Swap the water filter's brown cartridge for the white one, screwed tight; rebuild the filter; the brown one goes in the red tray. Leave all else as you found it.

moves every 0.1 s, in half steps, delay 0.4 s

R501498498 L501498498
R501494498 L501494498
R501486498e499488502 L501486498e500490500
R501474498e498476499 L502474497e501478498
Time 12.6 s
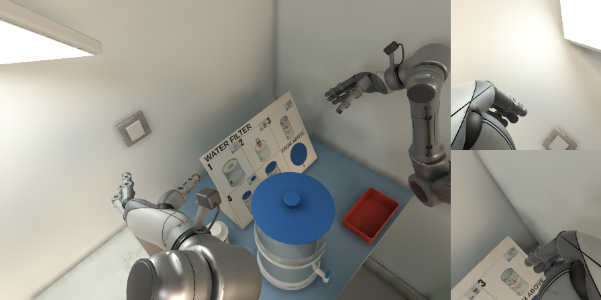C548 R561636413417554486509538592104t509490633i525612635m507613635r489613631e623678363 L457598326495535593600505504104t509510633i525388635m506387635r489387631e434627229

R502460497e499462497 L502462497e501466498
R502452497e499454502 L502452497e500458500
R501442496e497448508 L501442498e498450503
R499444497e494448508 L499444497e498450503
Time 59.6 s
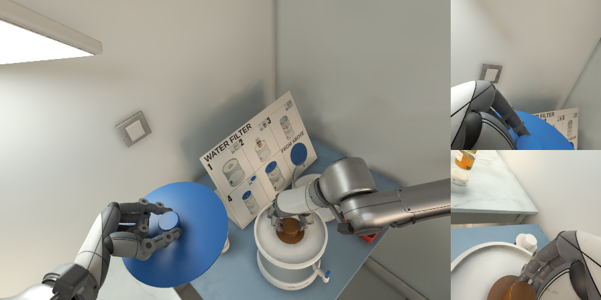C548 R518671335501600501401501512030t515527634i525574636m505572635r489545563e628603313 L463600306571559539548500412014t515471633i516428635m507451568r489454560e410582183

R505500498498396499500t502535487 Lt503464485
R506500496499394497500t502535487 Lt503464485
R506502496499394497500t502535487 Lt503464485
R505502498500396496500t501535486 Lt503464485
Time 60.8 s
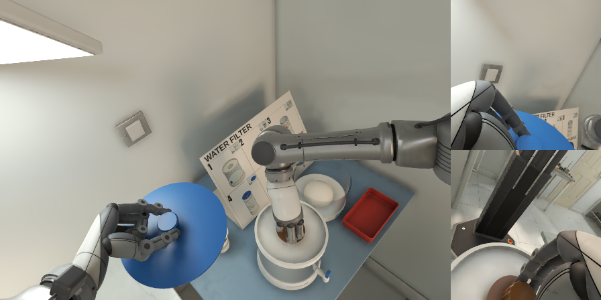C548 R518670335499600499510499401030t515526634i526573635m508572635r489547560e584590322 L463600306571558539548500412014t515471633i516428635m507451568r489454560e410582183

Rt501536486 Lt502464485
Rt501536486 Lt502464485
R504494500t501536486 Lt502464485
R503476499t501536486m499484494 Lt502464485
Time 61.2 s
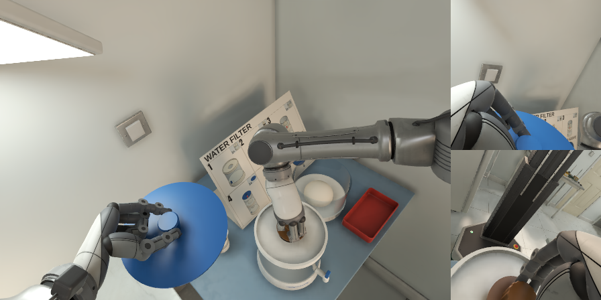C548 R518668335500600500517500401030t515526634i526573635m508572635r489547560e583589322 L463600306571558539548500412014t515471633i516428635m507451568r489454560e410582183

R503448499t501536486 Lt502464485
R503420499t501536486 Lt502464485
R503398497500502500500t501536486e512446517 Lt502464485
R505388498t501536486e515440516 Lt502464485
R506384501500504500500t501536486e513438515 Lt502464485
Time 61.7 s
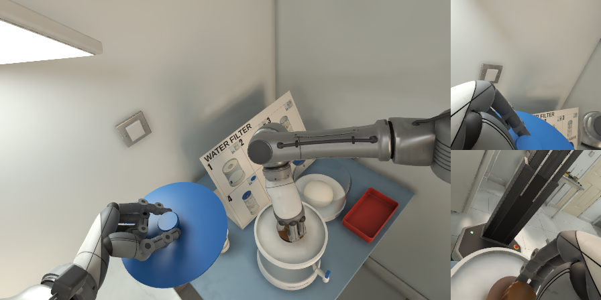C548 R518667335500600500517500401030t515526634i526573635m508572635r489547560e583588322 L463600306571558539548500412014t515471633i516428635m507451568r489454560e409582183

R531406510500506500500t501536486 Lt502464485
R563434522500510500500t501536486 Lt502464485
R591466533498514499500t501536486 Lt502464485
R603488538498516499500t501536486 Lt502464485
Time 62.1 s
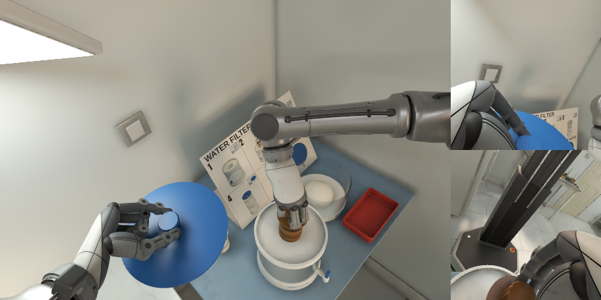C548 R519648335500600500516500401030t515526634i526573635m508572635r489547560e588578325 L463600306571558539548500412014t515471633i516428635m507451568r489454560e409582183

R606504538498518499500t501536486e576490497 Lt502464485
R606510538498520499500t501536486 Lt502464485
R602516538501520498500t501536486 Lt502464485
R601524535501520498500t501536486 Lt502464485
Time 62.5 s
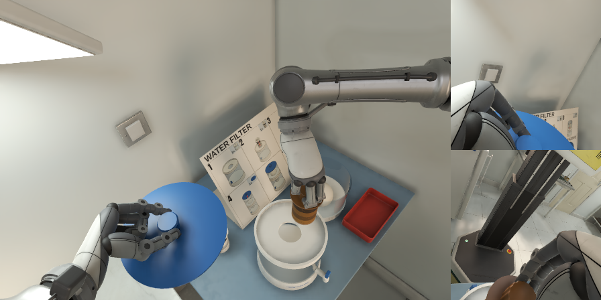C548 R529634339499600501509501400030t515526634i526573635m508572635r489547560e601570327 L463600306571558539548500412014t515471633i516428635m507451568r489454560e409583183

R599532534500522500500t501536486 Lt502464485
R596540535500526500500t501536486 Lt502464485
R589554532501528498500t501536486e539514487 Lt502464485
R582564529501528498500t501536486e530520487 Lt502464485
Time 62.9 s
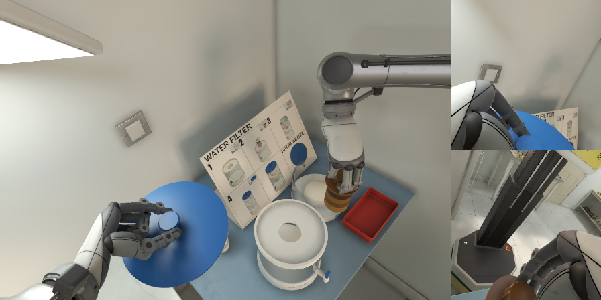C548 R551637348500600500496500400030t515526634i526573635m508572635r489547560e618569326 L463600306571559539548500412014t515471633i516428635m507451568r489454560e409583183

R566576524500530500500t501536486e518532489 Lt502464485
R555586519502532501500t501536486e510542492 Lt502464485
R541590512503530499500t501536486 Lt502464485
R528586506503526499500t501536486 Lt502464485
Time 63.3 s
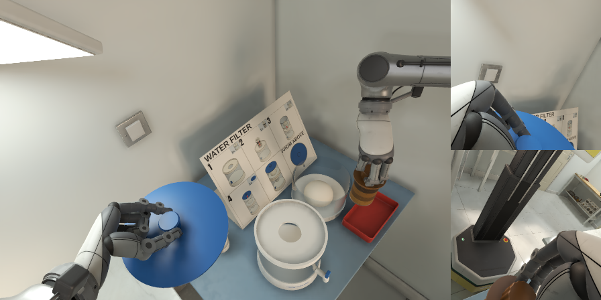C548 R570646355500600500478500402030t515526634i526573635m508572635r489547560e631571322 L463600306571559539548500412014t515471633i516428635m507451568r489454560e409582183

R513574501502522501500t501536486 Lt502464485
R505558498502518501500t501536486 Lt501464485
R502534496t501536486 Lt501464485
Rt501536486 Lt501464485
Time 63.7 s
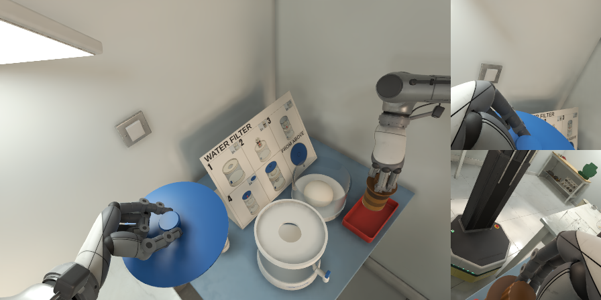C548 R582664360500600499458500409030t515526634i526573635m508572635r489547560e635578320 L463600306571559539548500412014t515471633i516428635m507451568r489454560e410582183

Rt501536486 Lt501464485
Rt501536486 Lt501464485
R499496497t501536486 Lt501464485
R499496497t501536486 Lt501464485
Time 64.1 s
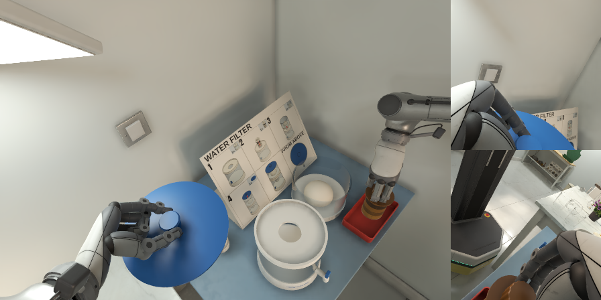C548 R584677360500600500447500416030t515526634i526573635m508572635r489547560e634586318 L463600306571559539548500412014t515471633i516428635m507451568r489454560e410582183

R499502497t501536486 Lt501464485
R497518497t501536486 Lt501464485
R497534497t501536486 Lt501464485
R495546498t501536486 Lt501464485
R496546498t501536486e459532503 Lt501464485
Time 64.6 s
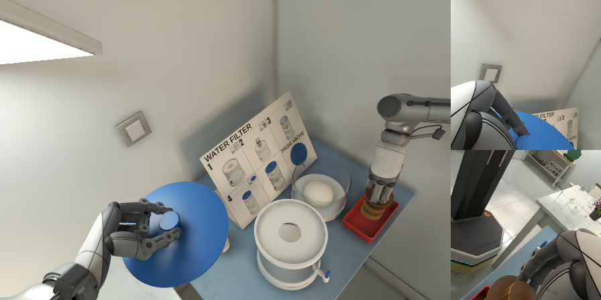C548 R584677360500600500447500415030t515526634i526573635m508572635r489547560e633586318 L463600306571559539548500412014t515471633i516428635m507451568r489454560e410582183

R496538498t501536486 Lt501464485
R499526497t501536486m498485494 Lt501464485
R499516497t501536486 Lt501464485
R500510496t501536486 Lt501464485
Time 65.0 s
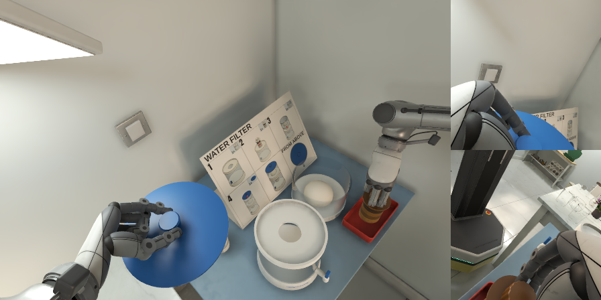C548 R584684361500600500447500415030t515526634i526573635m508572635r489547560e630591318 L463600306571559539548500412014t515471633i516428635m507451568r489454560e410582183

Rt501536486 Lt501464485
R500498496t501536486 Lt501464485
Rt500536486 Lt501464485
Rt500536486 Lt501464485
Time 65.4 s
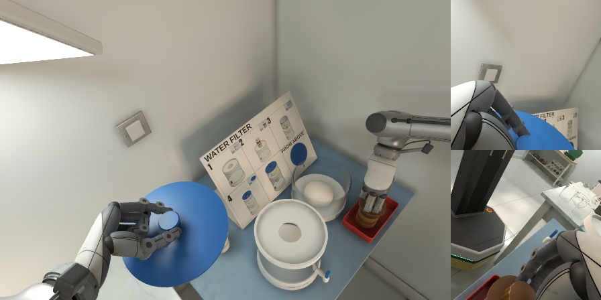C548 R583692361500600500447500415030t515526634i526573635m506572635r489547560e625595318 L463600306571559539548500412014t515471633i516428635m507451568r489454560e410582183

R499496497t500536486 Lt501464485
R499498497500502500500t500533489i497479493m500486495 Lt501464485
Rt499516496i499491498m500494498 Lt501464485
R500496496t500500499i500501500m499500500 Lt501464485
R502494496t500499500m500501500 Lt501464485
